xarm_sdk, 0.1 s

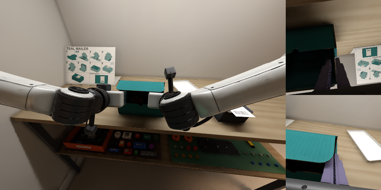R 535 -61 113, 88 -3 -47, -4 -100 -1, 2. L 522 146 122, 88 -2 -47, 2 100 -2, 13. Base. Head 4 34. Camera 158 6 366, 83 6 -55, 7 -100 0
right.set_servo_cartesian([534.8, -61.2, 112.6, -178.5, -62.2, -3.5])
right.set_gripper_position(12)
left.set_servo_cartesian([522.3, 146.0, 121.8, -178.1, 62.1, -179.4])
left.set_gripper_position(85)
base.move(0.0, 0.0, 0.0)
head.move(4.3, 33.7)

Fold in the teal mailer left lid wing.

right.set_servo_cartesian([534.9, -61.1, 111.9, -178.4, -61.8, -3.6])
right.set_gripper_position(0)
left.set_servo_cartesian([520.5, 170.9, 126.8, -178.2, 62.0, -179.4])
base.move(0.0, 0.1, 0.0)
